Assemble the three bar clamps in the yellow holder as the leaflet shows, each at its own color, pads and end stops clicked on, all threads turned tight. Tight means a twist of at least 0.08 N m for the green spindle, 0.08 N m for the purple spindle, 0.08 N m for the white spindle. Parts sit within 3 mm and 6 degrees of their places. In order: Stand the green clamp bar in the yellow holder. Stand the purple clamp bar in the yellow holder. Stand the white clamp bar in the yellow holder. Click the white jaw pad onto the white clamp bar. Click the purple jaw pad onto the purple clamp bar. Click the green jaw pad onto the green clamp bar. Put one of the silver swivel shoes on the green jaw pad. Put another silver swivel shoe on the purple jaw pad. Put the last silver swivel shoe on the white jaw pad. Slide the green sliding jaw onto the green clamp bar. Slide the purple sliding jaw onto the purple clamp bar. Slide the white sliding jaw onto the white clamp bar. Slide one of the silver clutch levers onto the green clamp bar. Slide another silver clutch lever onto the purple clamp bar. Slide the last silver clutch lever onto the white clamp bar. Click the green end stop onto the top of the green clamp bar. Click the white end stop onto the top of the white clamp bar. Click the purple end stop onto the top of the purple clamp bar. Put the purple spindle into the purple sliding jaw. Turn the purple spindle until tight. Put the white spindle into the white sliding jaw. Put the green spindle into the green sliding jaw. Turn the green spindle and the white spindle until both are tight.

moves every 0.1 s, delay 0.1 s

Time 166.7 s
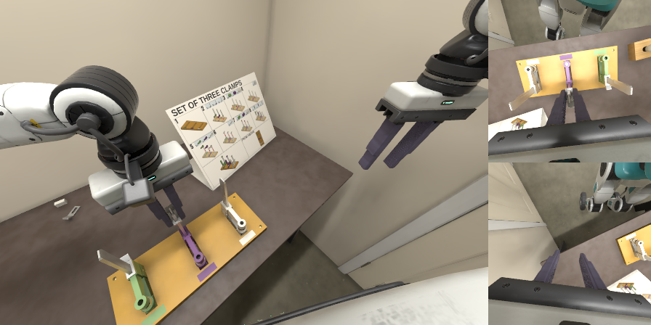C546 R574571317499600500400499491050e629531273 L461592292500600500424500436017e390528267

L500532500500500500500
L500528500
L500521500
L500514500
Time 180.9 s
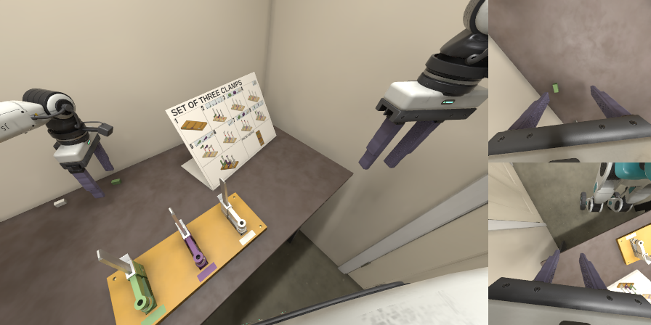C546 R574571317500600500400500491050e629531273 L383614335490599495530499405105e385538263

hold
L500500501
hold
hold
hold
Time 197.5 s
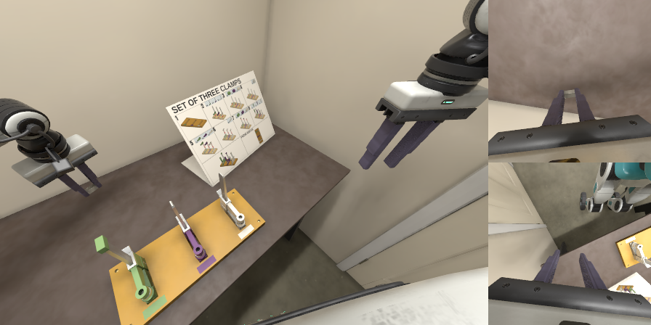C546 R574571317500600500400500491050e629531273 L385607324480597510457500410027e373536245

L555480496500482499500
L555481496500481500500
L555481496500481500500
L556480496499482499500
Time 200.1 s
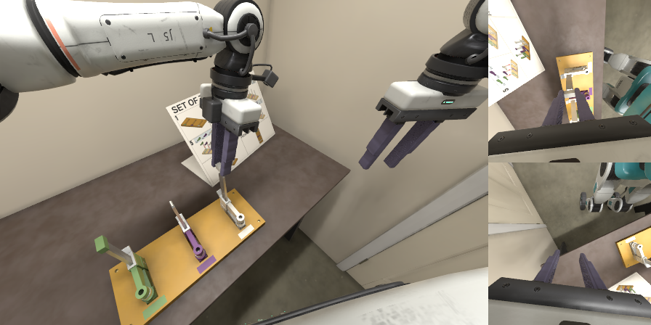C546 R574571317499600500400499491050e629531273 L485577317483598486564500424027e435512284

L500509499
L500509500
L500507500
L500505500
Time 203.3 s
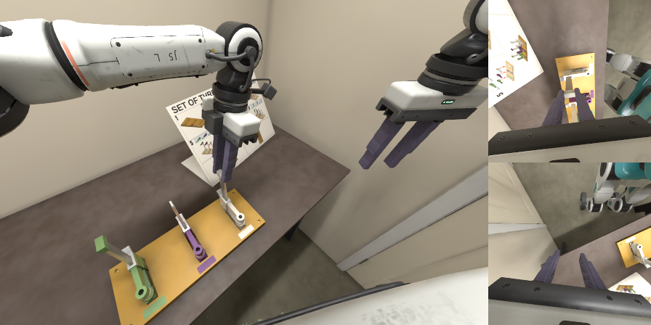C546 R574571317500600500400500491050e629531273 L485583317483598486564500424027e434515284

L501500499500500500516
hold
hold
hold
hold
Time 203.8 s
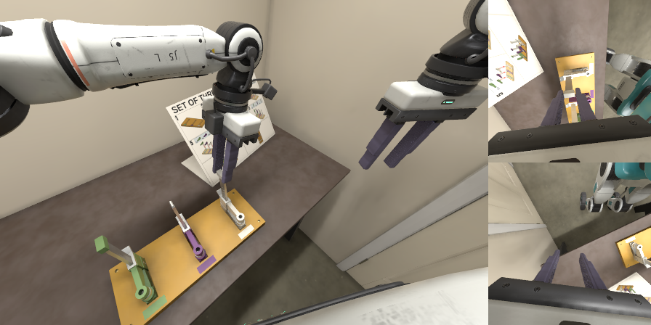C546 R574571317500600500400500491050e629531273 L485583317483598486564500423041e434515284

hold
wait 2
L498489499500499500500
L494479495500498500500
L482475484501495499500
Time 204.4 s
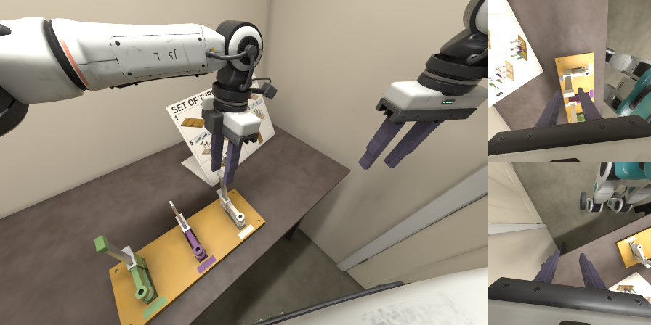C546 R574571317499600500400499491050e629531273 L485581317483598486565500424043e434514284

L468478473501492499500
L459484466501490499500
L453491463501488499500
L451496462501487498500e441494467
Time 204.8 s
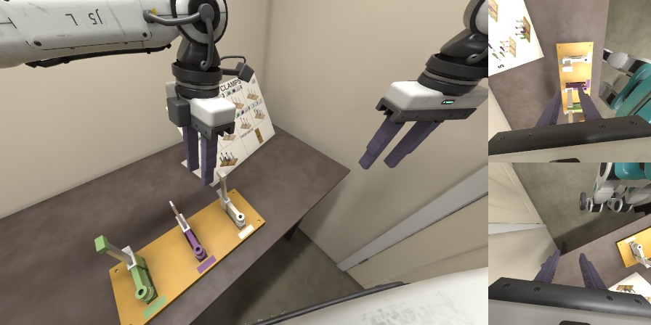C546 R574571317499600500400499491050e629531273 L473572306486598487573501431043e417508278

L450500463501487498500
L449503463501488499500
L448505464500488500500
L448506465500487500500
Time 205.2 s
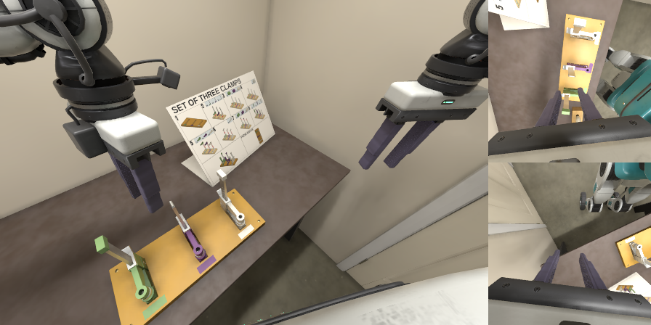C546 R574571317499600500400499491050e629531273 L454571292491599488583500445043e391507261

L449508465501487499500
L449510464501488499500e463521438
L449512464501488500500
L450513464501488500500
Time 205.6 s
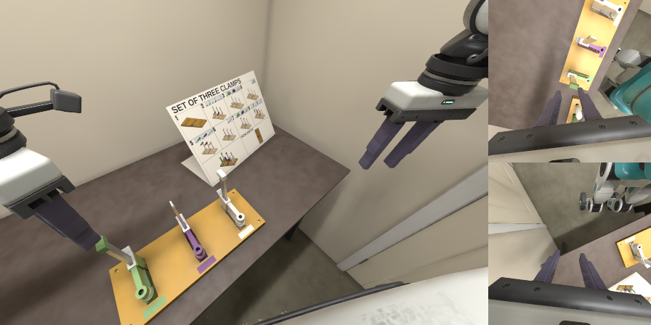C546 R574571317499600500400499491050e629531273 L431574276496599489592500461043e372515235

L451515464501488500500
L452517463501488501500
L453518462501488501500
L454519461502488501500
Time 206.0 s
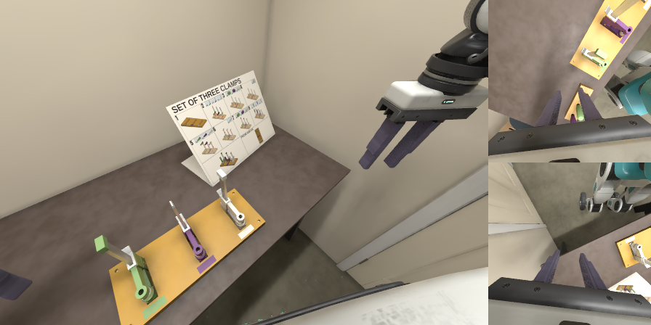C546 R574571317499600500400499491050e629531273 L407581258499600492598499481043e366532204

L456521460502488500500
L458523458501488500500e531522432
L460525457501489501500e537503436
L462525456501489502500e541487440
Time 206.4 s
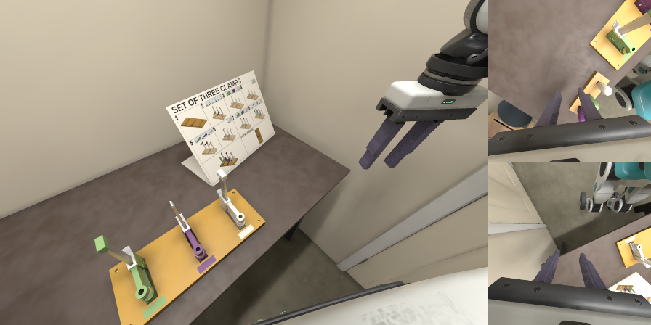C546 R574571317499600500400499491050e630531273 L388590240502600496600498500043e376547173

L463525454501489502500e543478449
L465527453501489502500e543484458
L469529454502489501500
L475529458502491501500
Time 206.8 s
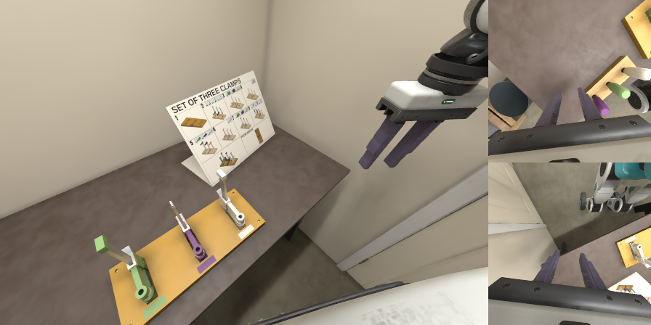C546 R574571317499600500400499491050e629531273 L373602220501600498599500517043e394541150

L480527464501493501500
L488522476500495501500e516507491
L494517487500497501500e509506495
L498510495
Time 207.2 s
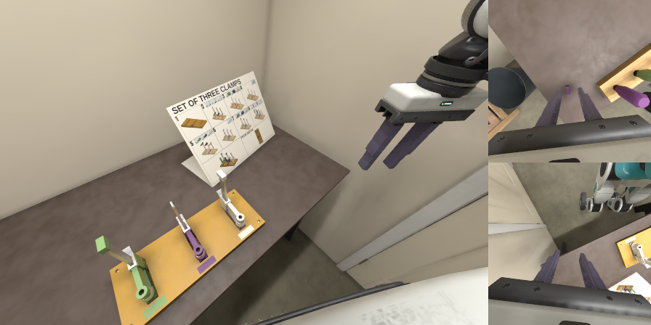C546 R574572317499600500400499491050e629531273 L364614205501600500596499528043e406543143

hold
hold
hold
hold
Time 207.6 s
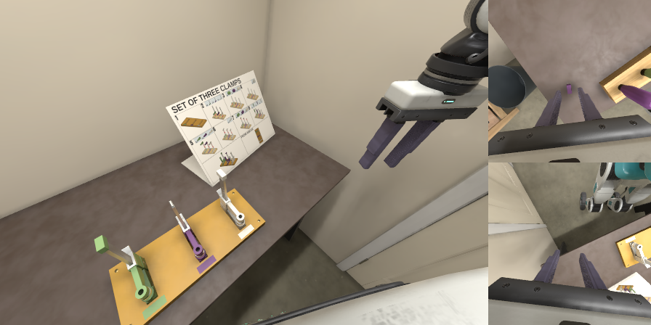C546 R574571317499600500400499492050e629531273 L363616203500600500596500529043e407543142

L499506500
L499514499500501500500
L499519500
L500521500
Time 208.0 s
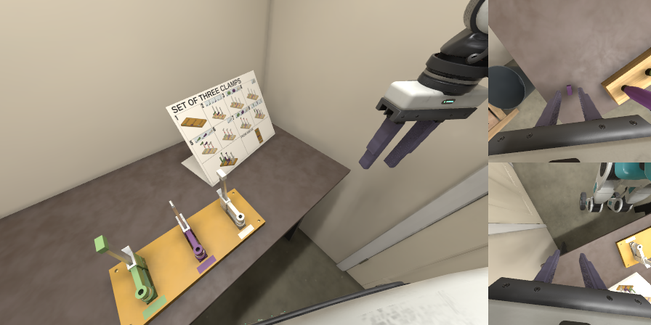C546 R574571317499600500400499491050e629531273 L363620203500600500596500528043e407543142

L500518500e496495502
L500512500e495492503
L500506500e498493500
L500502500e500499500
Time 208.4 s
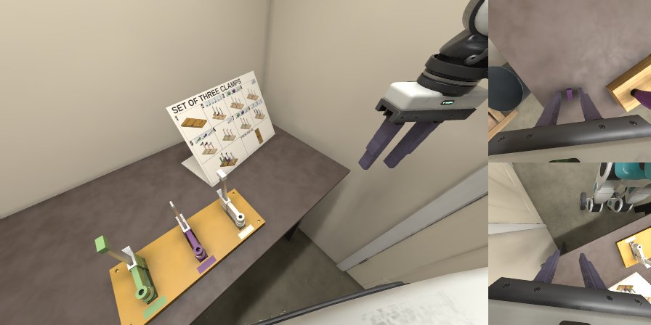C546 R574571317499600500400499491050e629531273 L363627203500600500596500528043e405542143

hold
L500500500500500500460
L500500500500500500460
L500500500500500500460
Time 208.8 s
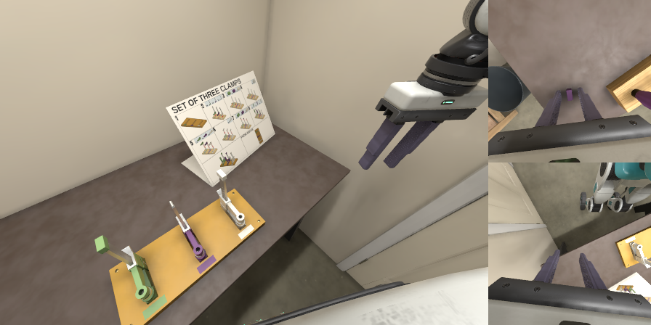C546 R574571317500600500400500491050e629531273 L363627203500600500596500528043e405541143

hold
L500500500500500500466
hold
hold
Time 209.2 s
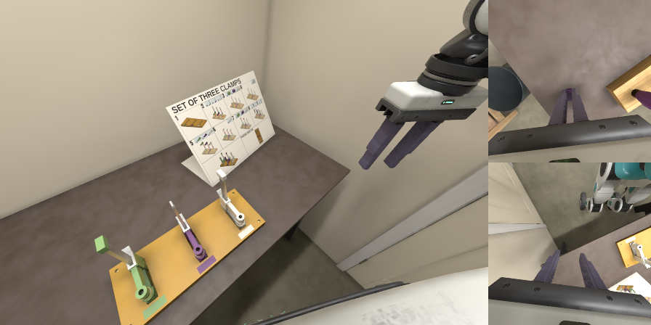C546 R574571317500600500400500491050e629531273 L363627203500600500596500528012e405541143

hold
L502492502500502500500
L505483505500504500500
L513476512500510500500
L520472520500517500500e496494502
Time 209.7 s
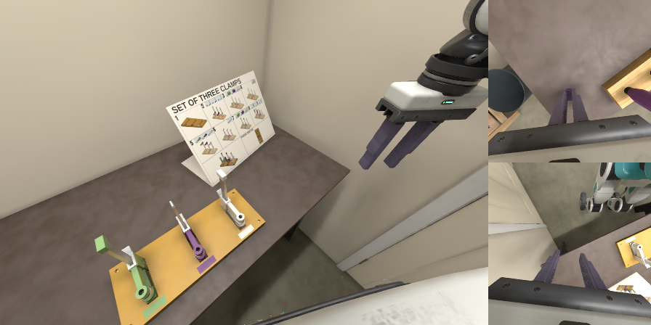C546 R574571317500600500400500492050e629531273 L364623204500600500597500525012e405540143

L526469528499522500500e489496506
Re500497499 L530467534499525499500e482496511
L530467536500527499500e475497516
L531469537500528499500e469500522
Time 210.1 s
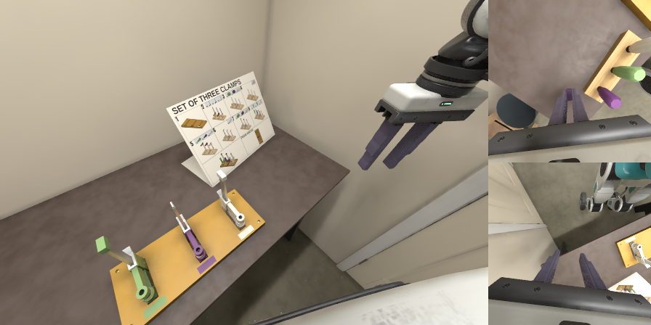C546 R574572317500600500400500491050e629531273 L377608218499600500599501488012e400538146

L531470540500529499500e462501531
L531471541500530499500e458501541
L531472542500530499500e457500550
Re499499500 L532474543500530499500e459499560
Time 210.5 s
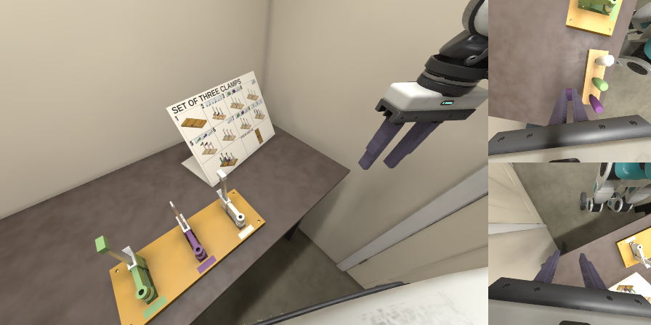C546 R574572317500600500400500491050e629531273 L390595236499600500584501446012e385538159

L532476544500530499500
L533477544500531499500
L534479544500531499500
L536481543500531499500
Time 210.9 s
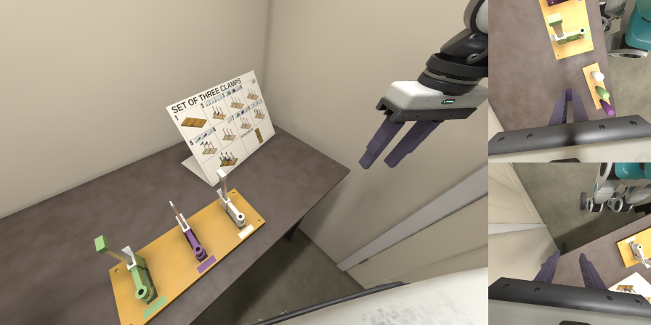C546 R574571317500600500400500491050e629531273 L402584253499600500555500417012e368536189

L538483542500532499500
L539485541501533500500e506490572
L541487539501533500500
L544489537501533499500e520485562
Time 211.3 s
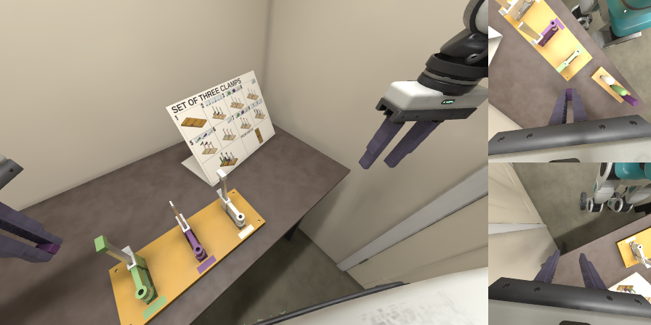C546 R574571317500600500400500491050e629530273 L421576274499600500502500400012e366533224

L547491535501533499500e525481556
L548493533501533499500e530476550
L549497529501532500500e533483547
L549500524501531499500e535494544
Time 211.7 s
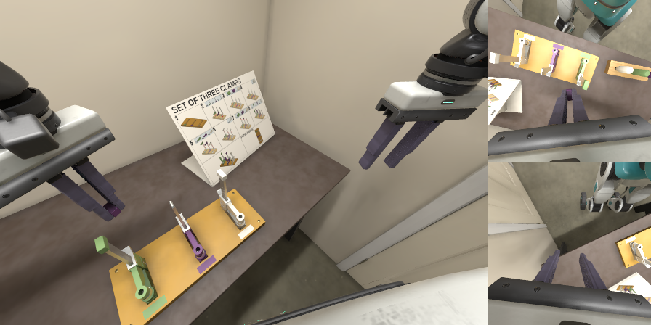C546 R574571317500600500400500491050e629531273 L442572289499600499453499412012e377525250

L544504518500526499500e531499535
L535507513501519499500
L521510507501511499500
L509512502500505499500
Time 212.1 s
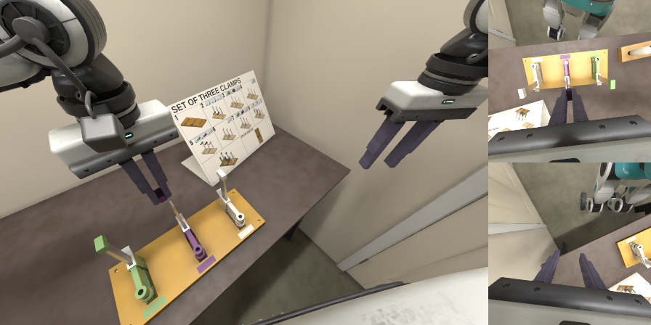C546 R574571317500600500400500491050e629530273 L458574296499600500426499432012e391522267

L502508501
hold
L500500500
hold
hold
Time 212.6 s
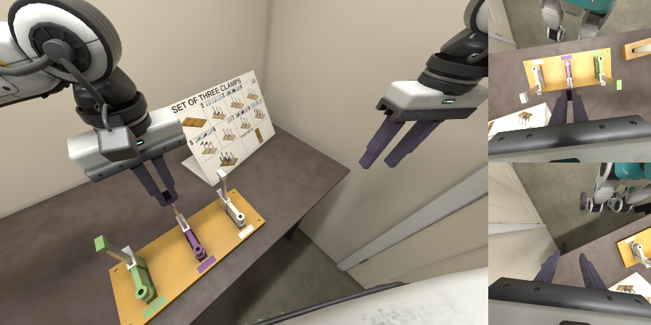C546 R574571317500600500400500491050e629530273 L460577297500600500423500436012e392524269

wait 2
L500505499
L500509499501501500500
L500509499
L500507500
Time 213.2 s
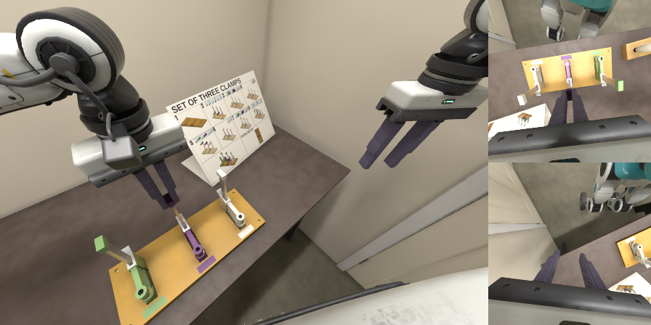C546 R574571317499600500400499491050e629531273 L460579296500600500423500436012e392525268

L500506500
L500505500
L499505500
L500506500
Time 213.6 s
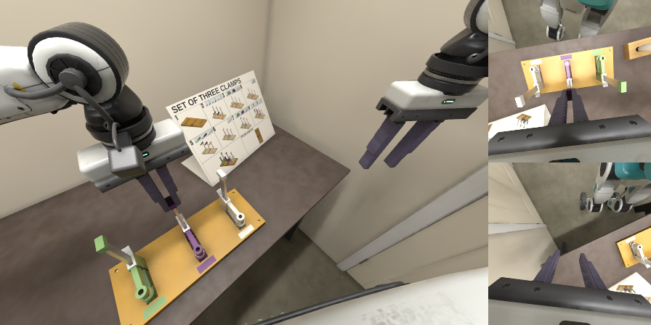C546 R574571317499600500400499491050e629531273 L460582296500600501423500436012e392527268

L500506500
L500505500
L500507500
L500509500
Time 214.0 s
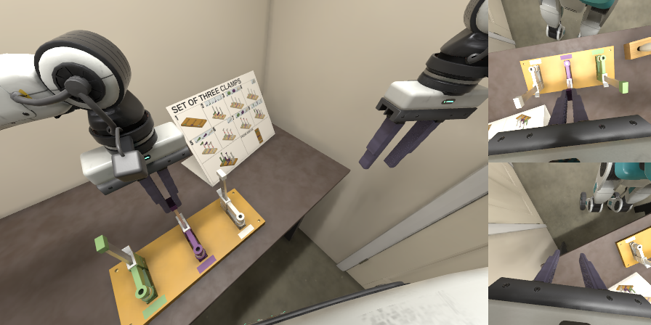C546 R574571317499600500400499491050e629531273 L460583297500600501423500436012e391528269

hold
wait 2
L500506499
L500503499
L500501500
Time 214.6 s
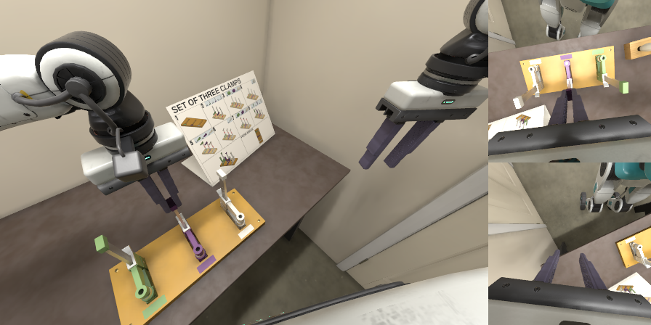C546 R574571317499600500400499491050e629531273 L460583297500600501423500436012e391528269

L500498500
L500496500
L500494500
hold
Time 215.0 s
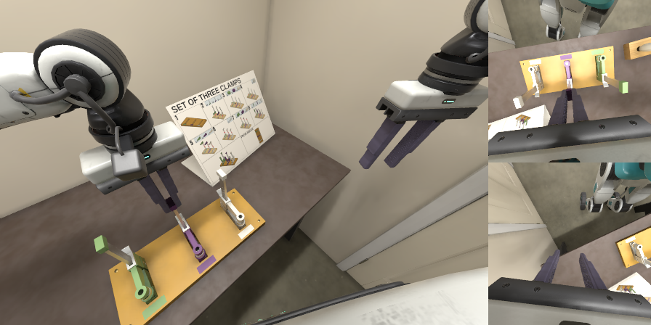C546 R574571317500600500400500491050e629530273 L460583296500600500423500436012e392528268

hold
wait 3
L500499500
L500501500
L500503500
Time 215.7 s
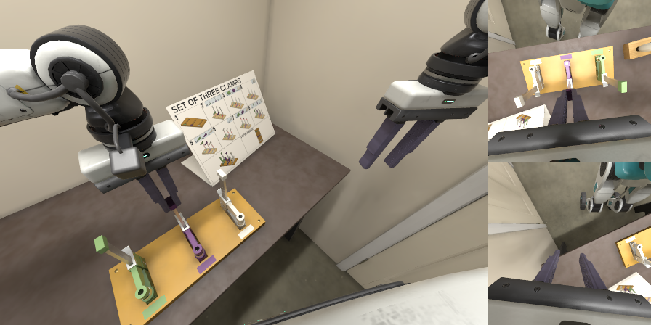C546 R574571317500600500400500491050e629530273 L460582296500600501423500436012e392527268

L500502499
L500500499
hold
hold
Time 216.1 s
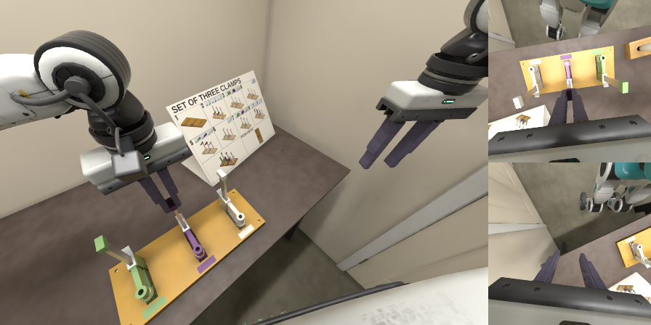C546 R574571317500600500400500491050e629531273 L460583296500600501423500436012e392528268

L500500499500500500516
hold
hold
hold
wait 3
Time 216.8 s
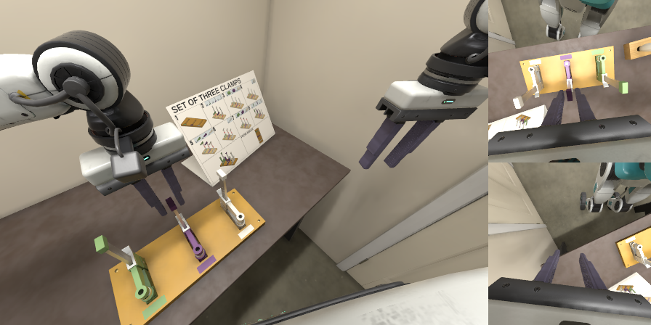C546 R574571317499600500400499491050e629531273 L460583296500600501423500436028e391528268

hold
L499491500500499500500
L496483498500497500500
L486482492500491500500
L476487485500485500527
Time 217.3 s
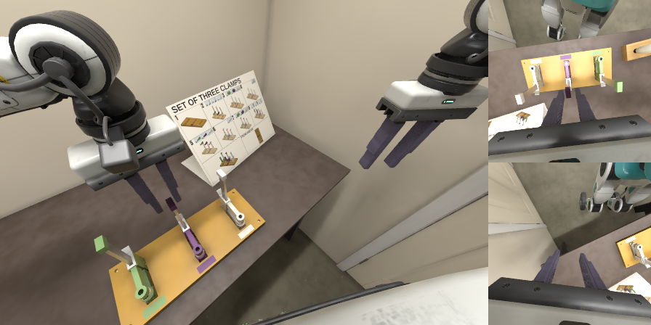C546 R574571317499600500400499492050e629531273 L459578295500600501425500433028e391526268

L464493478500479500500e470497467
L456498473499473500500e465498456
L452500471499471500500
L451500470499471500500
